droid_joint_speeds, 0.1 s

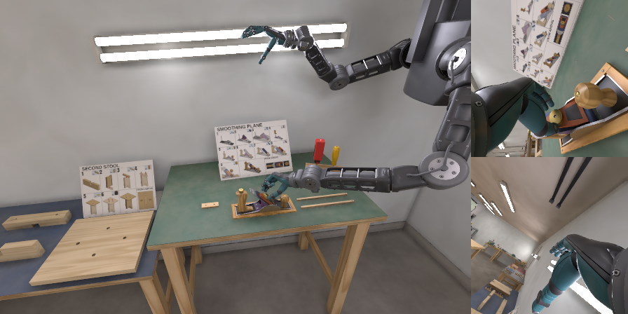R joints 67 -2 -43 78 1 -45 37, 720 127 651, 74 35 -57, 52 24 82, 96, tips 15 -12 123, 21 106 124, 4 106 125, -13 107 122. L joints 10 35 -26 79 -129 15 114, 616 321 84, 64 28 -72, -54 83 -16, 35, tips 14 -21 125, 23 -71 125, 6 -71 126, -10 -40 66. Torso joints 599. Base. Camera 500 1078 680, 28 -83 -47, -95 -29 -5

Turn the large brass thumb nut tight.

[0.00, 0.00, 0.00, 0.00, 0.01, 0.00, -0.01, 0.00, 0.000, 0.000, 0.000, 0.000, 0.000, 0.000, 0.000, 0.000, 0.000, 0.000, 0.000, 0.000, -0.38, -1.42, 1.32, -0.09, -0.37, -0.59, 0.17, 0.65, 0.000, 0.000, 0.000, 0.000, 0.000, 0.000, 0.000, 0.000, 0.000, 0.000, 0.000, 0.000, 0.000, 0.000, 0.000, 0.00]
